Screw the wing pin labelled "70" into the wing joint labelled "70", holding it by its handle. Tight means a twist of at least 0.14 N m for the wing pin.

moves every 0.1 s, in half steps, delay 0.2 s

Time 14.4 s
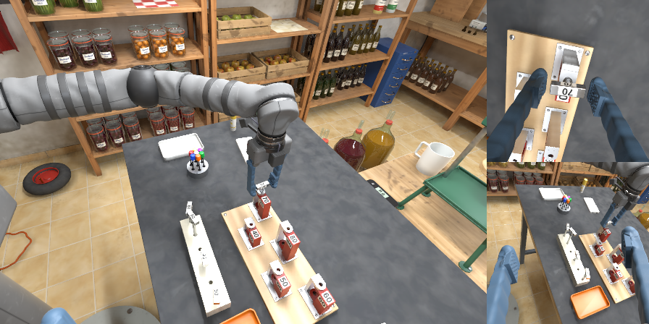C544 R455566261508541591590458511124e454618175 L521636364500600501582500557051e445581395

L500500500500386500460
L500500500500436500460
L500500500
hold
L500500500500496500468
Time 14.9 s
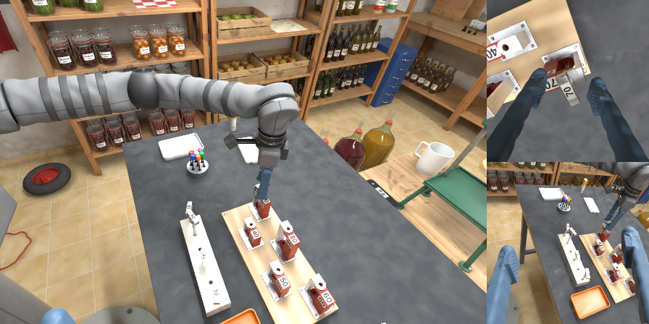C544 R455566261508541591590458511124e454618175 L521636364500600500506500600051e445583395

hold
L502500499500500500500
hold
hold
hold
L502500499500550500500
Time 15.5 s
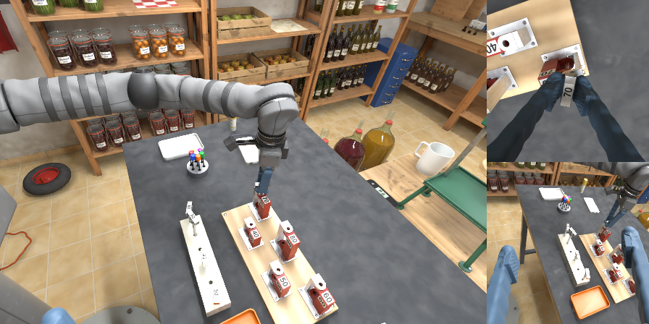C544 R455566261508541591590458511124e454618175 L521636364500600500502500600012e445583395

L502500499500600500500
L502500499500640500500
L502500499500656500500
L502500499500662500500
L502500499500664500500
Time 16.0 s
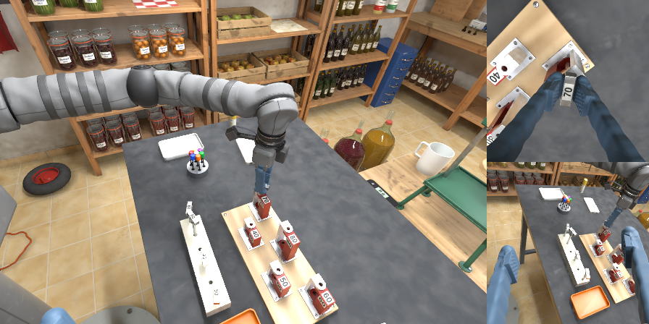C544 R455566261508541591590458511124e454618175 L521636364500600500550500586012e444581395

L502500499501664502500
L500500500501664502500
L499500498500664500500
L500500497500664500500
L500500497500664500500e500480500
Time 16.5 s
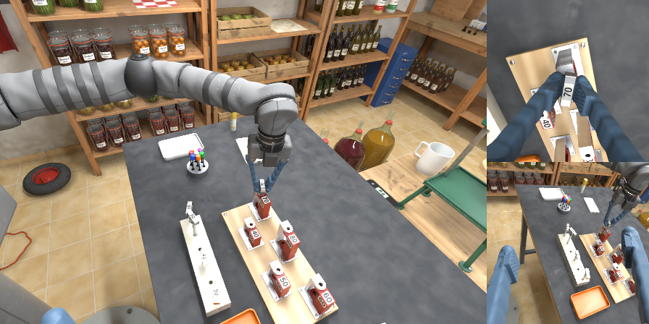C544 R455566261508541591590458511124e454618175 L521636364500600500600500493012e444575396

L500500497500662500500e500482497
L499500498500662500500e500482497
L499500498500662500500e500480497
L499500498500664503500e500480497
L499500498500664503500
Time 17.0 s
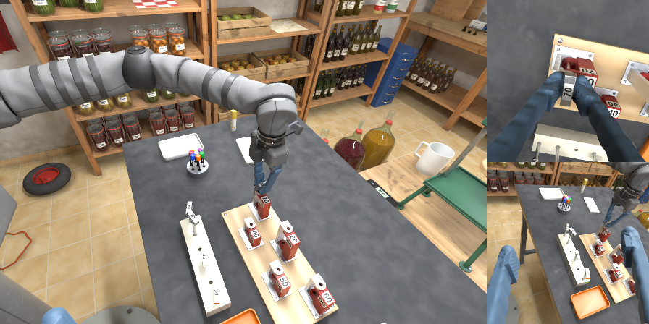C544 R455566261508541591590458511124e454618175 L521636364500600500537500407012e444570396

L499500498500664503500
L499500498498664501500
L499500498498662501500
L500500500500662500500
L500500500500662500500
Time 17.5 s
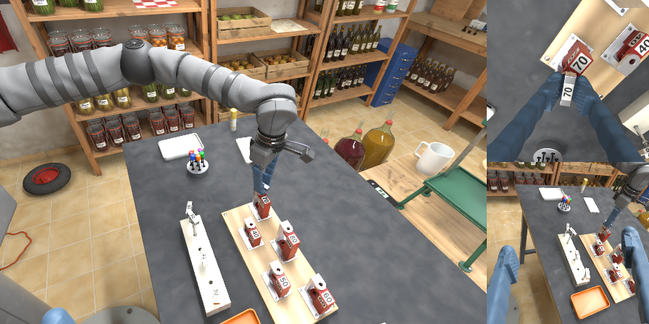C544 R455566261508541591590458511124e454618175 L521636364500600500432500427012e444566396

L500500500501664502500
L500500500501664502500
L500500500501664502500
L500500500501664502500
L500500500500654503539
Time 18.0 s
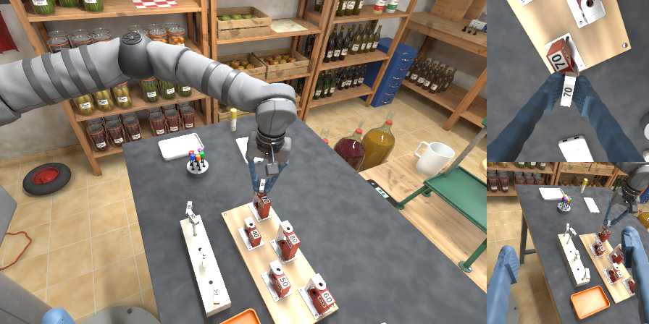C544 R455566261508541591590458511124e454618175 L521636364500600500404500529012e444563395

L500500500501612502500
L500500500500566500500
L500498500500528500500
hold
hold
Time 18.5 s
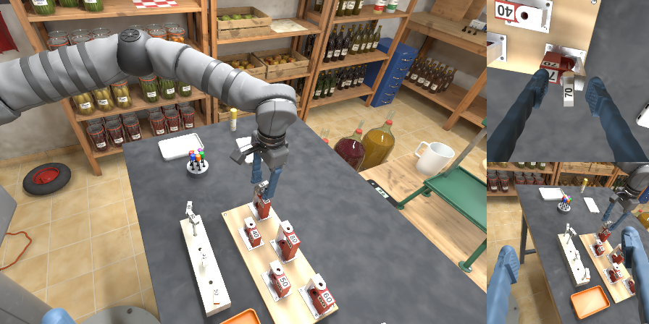C544 R455566261508541591590458511124e454618175 L521636364500600501456500590051e444561394

hold
hold
L500500500500450500500e500512503
L500500500500400500500
L500502500500360500500
L500500500500346500500
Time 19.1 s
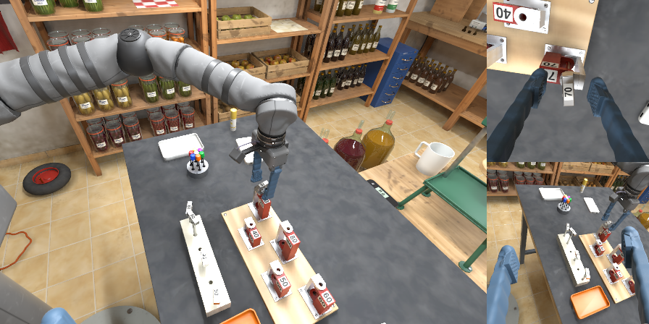C544 R455566261508541591590458511124e454618175 L521636364500600501453499588051e444561394

L500502500502340499500
L500500500502338499500
L500500500502338499500
L500500500500338497500
L500500500500338497500
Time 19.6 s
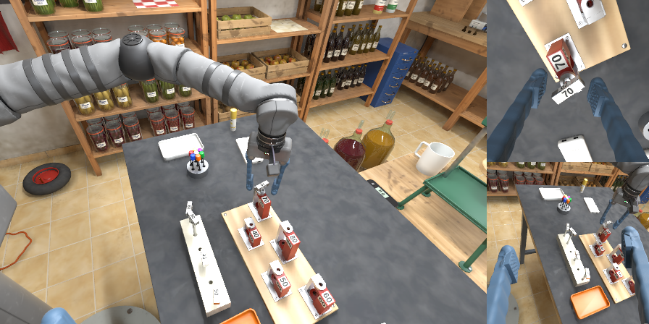C544 R455566261508541591590458511124e454618175 L521636364499600501400499506051e444564395

L500500500500336500500
L500500500500336500500e500522503
L500500500500336500500e500524503
L500500500502338499500e501524504
L500500500502338499500
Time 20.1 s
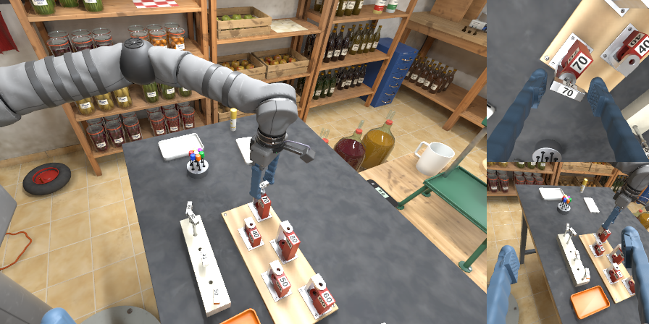C544 R455566261508541591590458511124e454618175 L521636364500600500451500413051e444566396

L500500500502338499500
L500502500502338499500
L500500500500336500500
L500500500500336500500
L500500500500336500500
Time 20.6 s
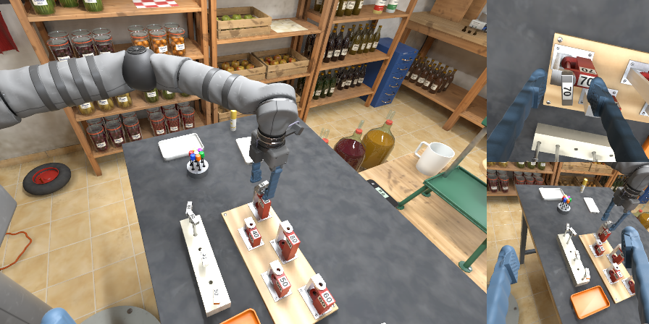C544 R455566261508541591590458511124e454618175 L521636364500600501557501418051e444571396

L500500500502338499500
L500500500502338499500e502530499
L500502500502338499500
L500500500500336500500
L500500500500336500500
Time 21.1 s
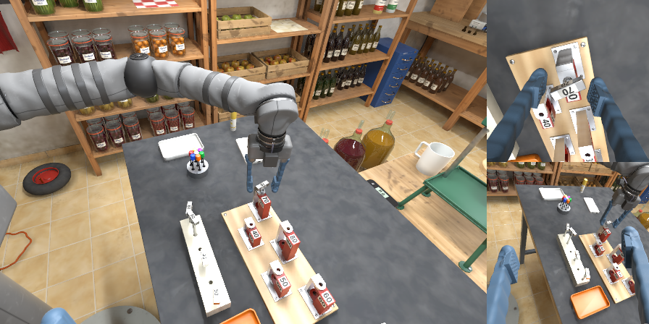C544 R455566261508541591590458511124e454618175 L521636364500600500599500515051e444575396

L500500500500336500500
L500502500500346500460
L500500500502388499460
L500500500502436499460
hold
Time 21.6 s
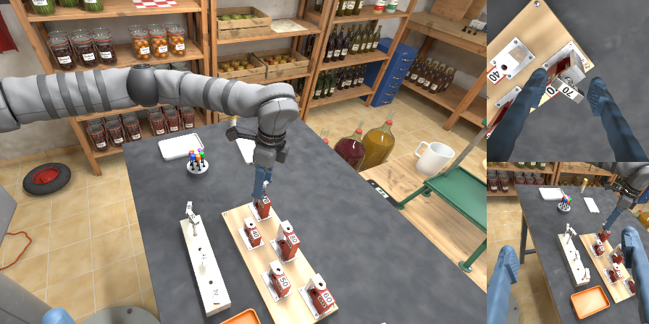C544 R455566261508541591590458511124e454618175 L521636364500600500530500596051e445581395

hold
L500500500500498500471
hold
hold
hold
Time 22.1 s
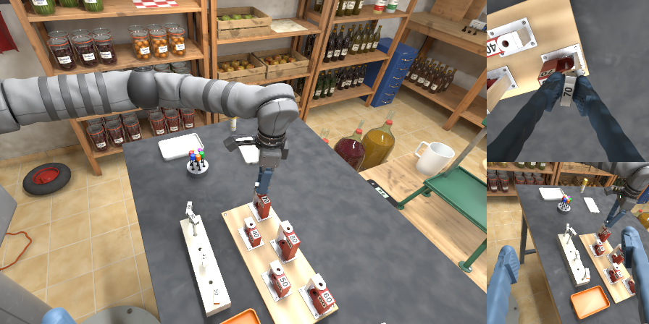C544 R455566261508541591590458511124e454618175 L521636364500600501502499600012e445582395

L500500500500500500496
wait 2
L502500499498548501500
L502500499498598501500
L500500500498638501500
L500500500500654500500
L500500500500660500500e500476503
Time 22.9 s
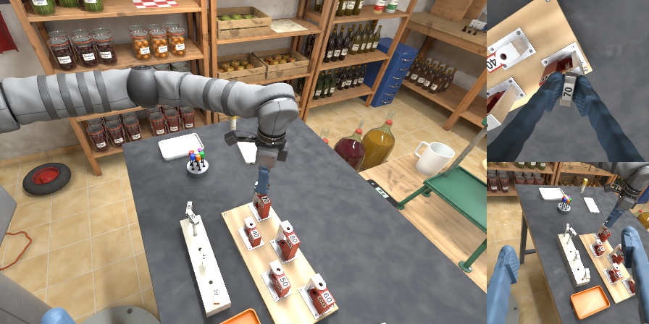C544 R455566261508541591590458511124e454618175 L521636364500600500531500595012e445581395

L500500500500662500500e500478503
L500500500500664500500
L500500500500664500500
L500500500500664500500
L500500500500662500500
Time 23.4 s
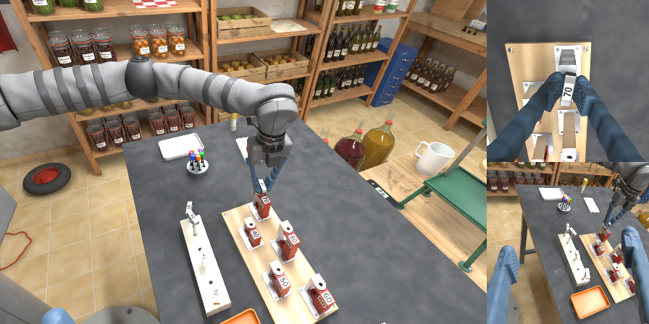C544 R455566261508541591590458511124e454618175 L521636364500600500599500515012e444576396

L500500500500662500500
L500500500501662502500
L500500500501664502500
L502500499501664502500
L502500499500664500500
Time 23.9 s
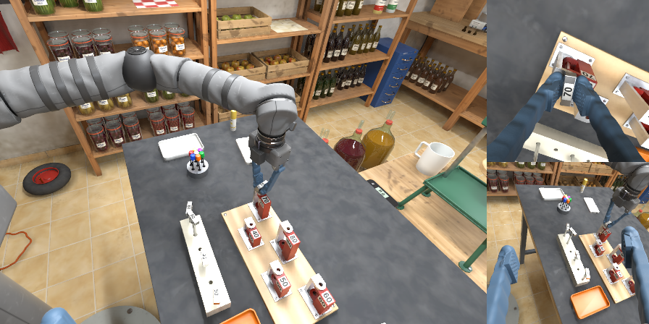C544 R455566261508541591590458511124e454618175 L521636364500600500557500418012e444571396

L502500499498662501500
L500500500498662501500e500488497
L500500500498662501500e500490497
L500500500500664500500
L502500499500664500500
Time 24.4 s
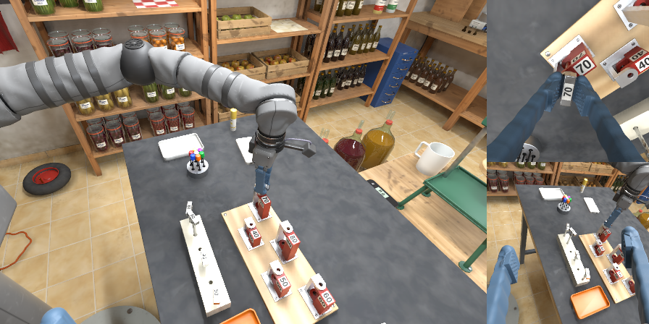C544 R455566261508541591590458511124e454618175 L521636364500600500450500413012e444567396

L500500497500664500500
L500500497501662502500
L499500498501664502500
L499500498500664503500
L499500498500664503500
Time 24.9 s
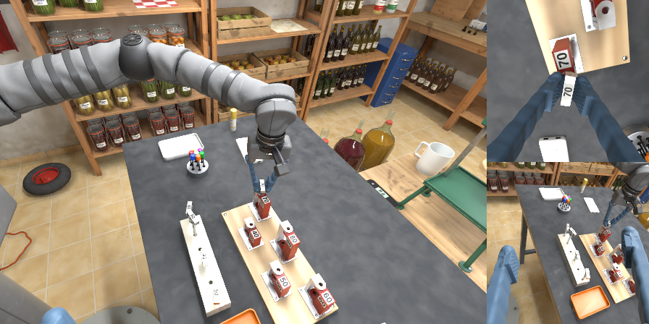C544 R455566261508541591590458511124e454618175 L521636364500600500400500507012e444564395

L499500498500654503539
L499500498500612500500
L499500498500566500500
hold
L501500502
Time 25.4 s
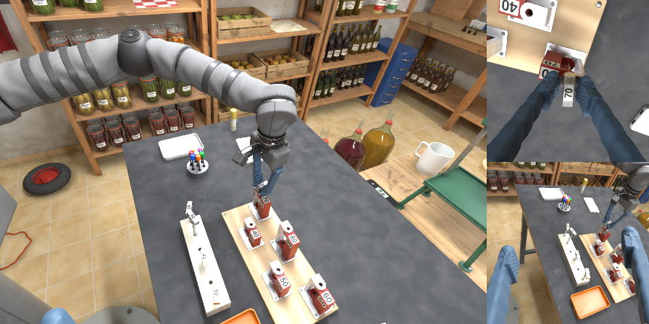C544 R455566261508541591590458511124e454618175 L521636363500600500451500587033e444561394

hold
hold
hold
L500500500500450500500
L500500500500400500500
L500500500500360500500e501516504
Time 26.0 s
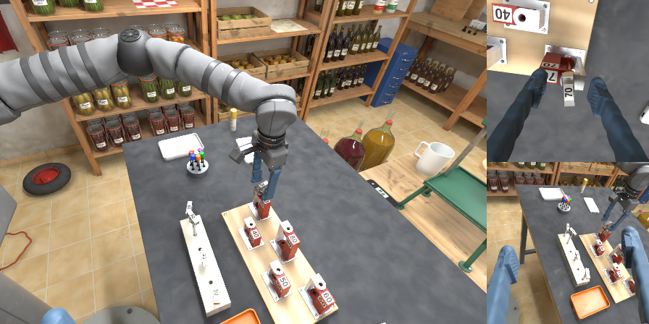C544 R455566261508541591590458511124e454618175 L521636364500600501458500591051e444561394

L500500500500344500500
L500500500500340500500
L500500500502338499500
L500500500502338499500
L500500500502338499500
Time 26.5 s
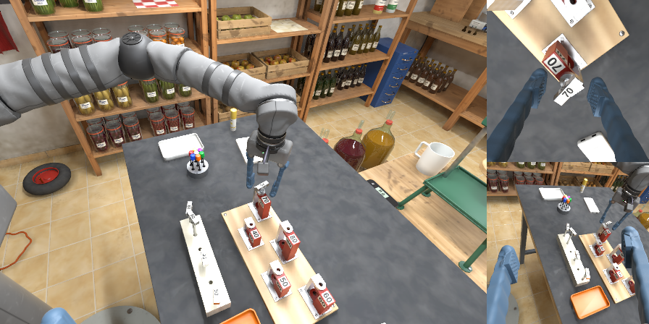C544 R455566261508541591590458511124e454618175 L521636364499600500404499528051e444563395

L500500500500338497500
L500500500500336497500
L500500500499336498500
L500500500500336500500e500524503
L500500500500338500500
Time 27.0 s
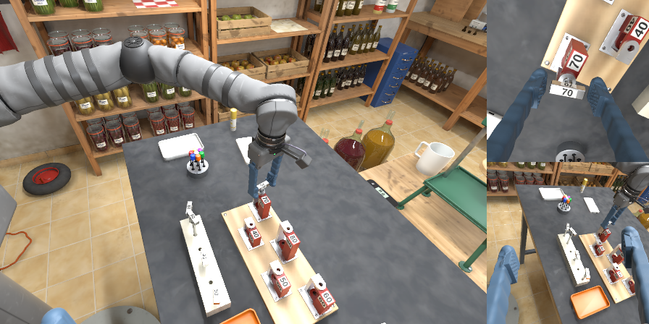C544 R455566261508541591590458511124e454618175 L521636364500600501432500426051e444565396

L500502500500338500500
L500500500502338499500
L500500500502336499500
L500500500502336499500
L501500502500336500500
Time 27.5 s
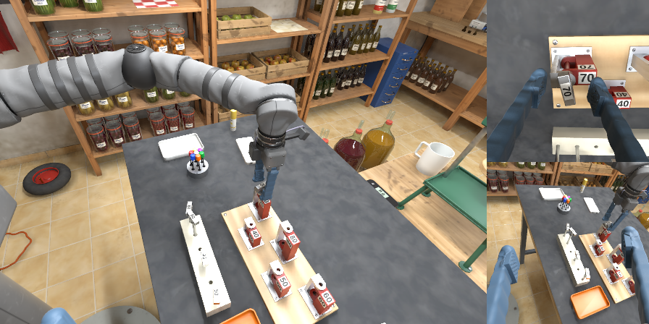C544 R455566261508541591590458511124e454618175 L521636364500600500537500407051e444570396

L500500500500338500500
L500500500500338500500e502530499
L500500500500338500500
L500502500502338499500
L500500500502336499500
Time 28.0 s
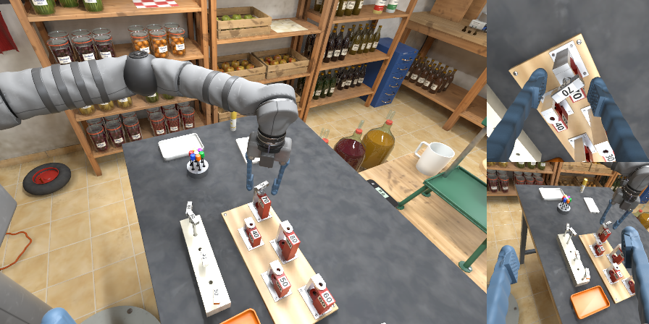C544 R455566261508541591590458511124e454618175 L521636364500600500600500493051e444574396

L500500500500336500500
L500500500500336500500
L500502500500346500460
L500500500500388500460
L499500498500436500460
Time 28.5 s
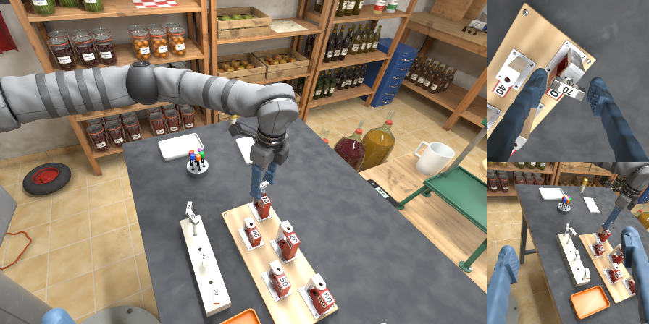C544 R455566261508541591590458511124e454618175 L521636364500600500549500587051e444580396

hold
L500500500500490500470
hold
hold
hold
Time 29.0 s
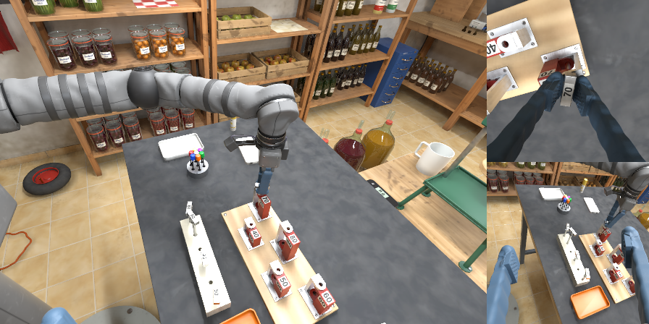C544 R455566261508541591590458511124e454618175 L521637364500600500502500600012e445582395

hold
L499498498500500500504
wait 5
L499498498500550500500
L499498498500600500500
L499498498500640500500
L500498500500656500500
L500498500500662500500e500476503
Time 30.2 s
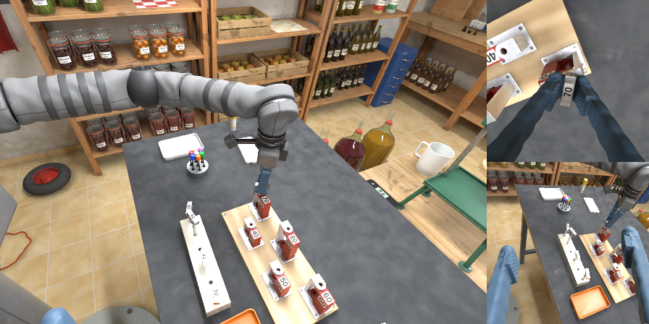C544 R455566261508541591590458511124e454618175 L521637364500600500522500598012e444581395

L500498500500662500500
L500498500500662500500
L500498500500662500500
L500498500501664502500
L500498500501664502500
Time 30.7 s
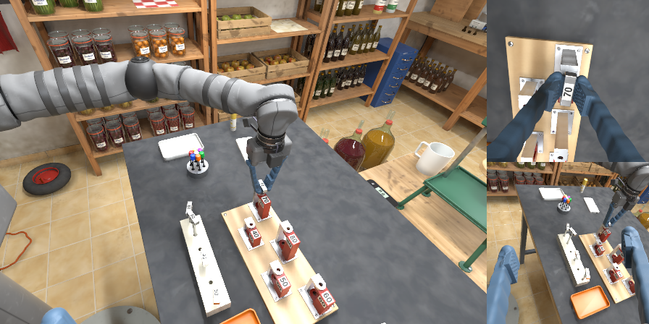C544 R455566261508541591590458511124e454618175 L521637364500600500597500526012e444576396

L500498500500664500500
L500498500500662500500
L500498500500662500500
L502498499500662500500
L502498499498662501500
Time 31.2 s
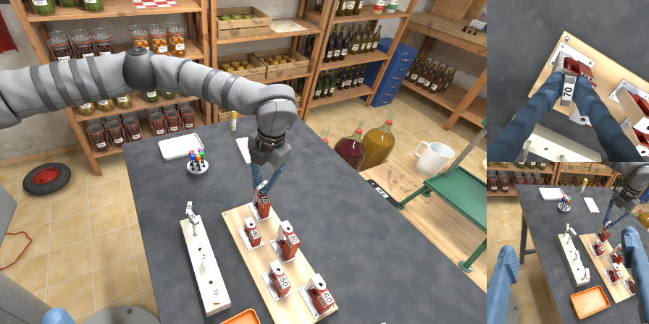C544 R455566261508541591590458511124e454618175 L521637364500600500565500424012e444571396

L502498499500664503500
L502498499501664502500e502486496
L502498499500664500500
L502498499500664500500
L502498499498662501500
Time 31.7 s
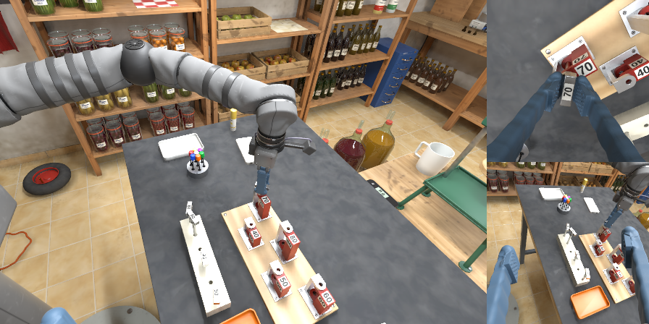C544 R455566261508541591590458511124e454618175 L521637364500600500460500408012e444566396

L500498497498662501500
L500498497498662501500
L500498497500664500500
L500498497500664500500
L500498497500664500500
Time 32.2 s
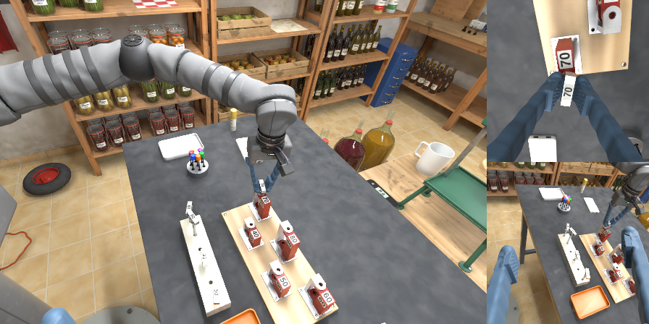C544 R455566261508541591590458511124e454618175 L521637364500600500400500496012e444564395

L499498498500656500539
L499498498501614502500
L499498498501566502500
hold
hold
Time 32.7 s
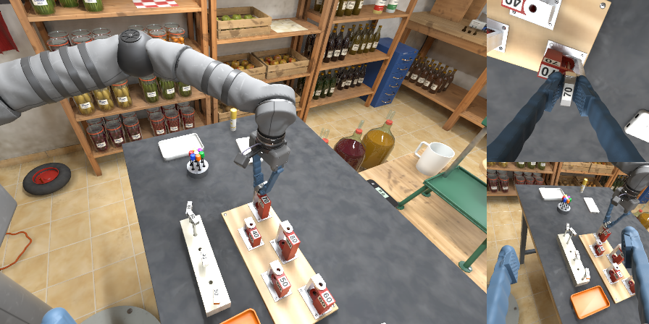C544 R455566261508541591590458511124e454618175 L521637364500600500447500585012e444561395

hold
L501502502
hold
hold
L500500500
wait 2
